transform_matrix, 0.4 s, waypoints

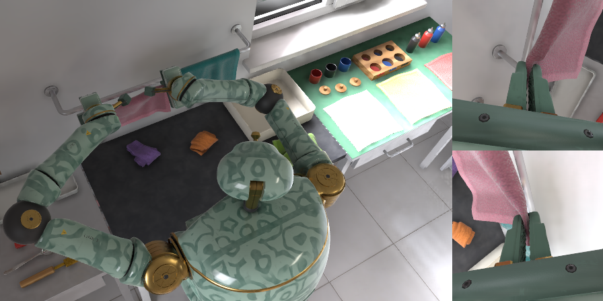R 556 -3 457, 76 1 -65, 65 -1 76, 7. L 557 227 460, 76 -1 -65, -65 0 -76, 5. Base. Camera -289 329 1451, 46 -32 -83, -49 -87 6
right matrix: 0.001 0.649 0.761 0.556 1.000 -0.010 0.007 -0.003 0.012 0.761 -0.649 0.457; gripper: 0.007
left matrix: -0.012 -0.649 0.760 0.557 -1.000 0.004 -0.012 0.227 0.005 -0.761 -0.649 0.460; gripper: 0.005
base: 0.000 0.000 0.000

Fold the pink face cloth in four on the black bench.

right matrix: 0.001 0.744 0.668 0.511 1.000 -0.005 0.004 -0.002 0.007 0.668 -0.744 0.430; gripper: 0.008
left matrix: -0.012 -0.746 0.666 0.511 -1.000 0.009 -0.007 0.227 -0.001 -0.666 -0.746 0.432; gripper: 0.000
